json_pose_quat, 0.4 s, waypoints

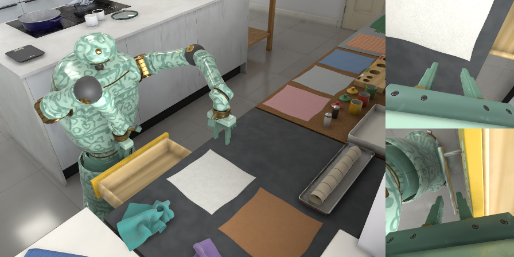R 299 -57 726, -10 -1 -99, 99 1 -10, 28. L 676 189 872, 0 0 -100, -100 -1 0, 49. Base. Camera 1378 -638 1734, -58 55 -60, 72 69 -6
{"right": {"position": [0.299, -0.057, 0.726], "rotation": [0.034, -0.702, -0.710, 0.038], "gripper": 0.028}, "left": {"position": [0.676, 0.189, 0.872], "rotation": [0.001, 0.711, -0.703, -0.001], "gripper": 0.049}, "base": [0.000, 0.000, 0.000]}

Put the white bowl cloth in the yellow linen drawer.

{"right": {"position": [0.320, -0.058, 0.767], "rotation": [0.053, -0.701, -0.709, 0.056], "gripper": 0.031}, "left": {"position": [0.676, 0.188, 0.872]}}
